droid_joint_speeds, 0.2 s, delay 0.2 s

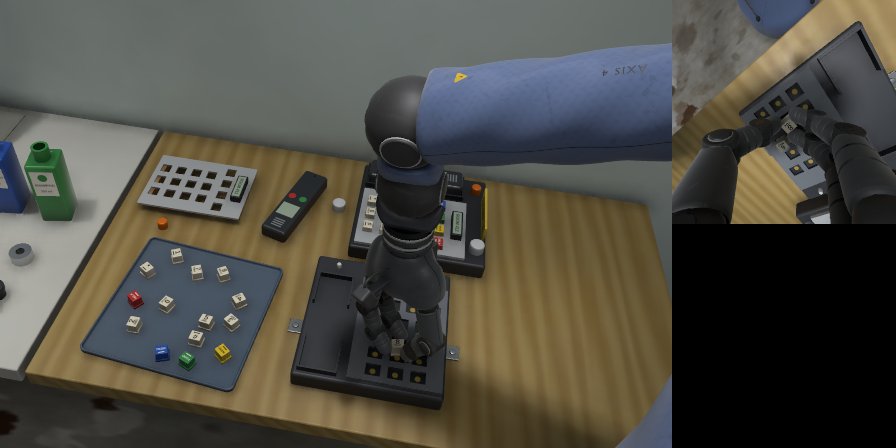R joints 121 33 -125 126 -68 16 122, 587 -184 71, -9 -10 -99, 57 81 -14, 8, tips 0 -15 177, 15 15 179, -15 16 178. Torso joints 578. Base. Camera 63 -184 806, 69 13 -71, 25 -97 6

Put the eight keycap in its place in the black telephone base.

[0.00, 0.00, 0.00, 0.02, 0.00, -0.04, 0.04, 1.00, 0.000, 0.000, 0.000, 0.000, 0.000, 0.000, 0.000, 0.000, 0.000, 0.000, 0.000, 0.000, 0.00]
